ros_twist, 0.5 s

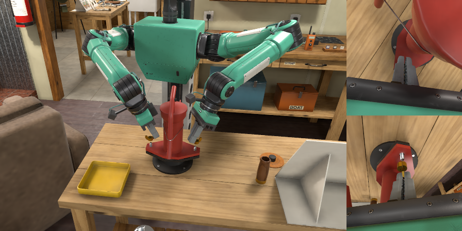R 676 147 111, -24 33 -91, -82 -57 1, 3. L 663 278 111, 24 -34 -91, -82 -57 0, 3. Base. Camera 1452 444 677, -83 -25 -51, -29 96 1

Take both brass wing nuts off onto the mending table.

right_twist: {linear: {x: 0.021, y: -0.091, z: -0.035}, angular: {x: -0.01, y: 0.01, z: -0.47}}
right_gripper: {position: 0.000}
left_twist: {linear: {x: -0.022, y: 0.090, z: -0.034}, angular: {x: 0.01, y: 0.01, z: -0.49}}
left_gripper: {position: 0.000}
cmd_vel: {linear: {x: 0.000, y: 0.000}, angular: {z: 0.000}}
